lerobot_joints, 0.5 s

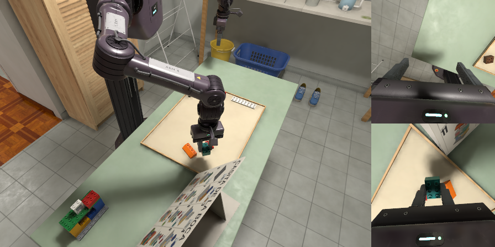R joints 84 71 -107 89 -67 -2 -7, 444 -435 88, 1 0 -100, -90 -43 0, 31. L joints -47 130 28 121 -54 9 149, 402 280 178, 0 0 -100, 0 -100 0, 110. Torso joints 801. Base. Camera 478 -962 795, -14 66 -74, 97 22 1
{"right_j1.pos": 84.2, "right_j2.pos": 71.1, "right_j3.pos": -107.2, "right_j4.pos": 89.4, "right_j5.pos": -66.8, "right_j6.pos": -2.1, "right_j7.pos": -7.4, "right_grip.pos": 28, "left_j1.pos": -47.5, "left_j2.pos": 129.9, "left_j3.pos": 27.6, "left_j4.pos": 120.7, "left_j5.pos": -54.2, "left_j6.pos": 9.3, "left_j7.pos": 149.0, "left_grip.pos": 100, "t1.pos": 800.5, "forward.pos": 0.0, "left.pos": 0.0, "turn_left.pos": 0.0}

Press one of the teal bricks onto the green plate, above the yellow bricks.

{"right_j1.pos": 83.7, "right_j2.pos": 96.5, "right_j3.pos": -103.9, "right_j4.pos": 102.9, "right_j5.pos": -70.2, "right_j6.pos": -3.7, "right_j7.pos": -6.0, "right_grip.pos": 19, "left_j1.pos": -47.7, "left_j2.pos": 130.1, "left_j3.pos": 27.7, "left_j4.pos": 120.5, "left_j5.pos": -54.1, "left_j6.pos": 9.4, "left_j7.pos": 149.0, "left_grip.pos": 100, "t1.pos": 800.5, "forward.pos": 0.0, "left.pos": 0.1, "turn_left.pos": 0.0}
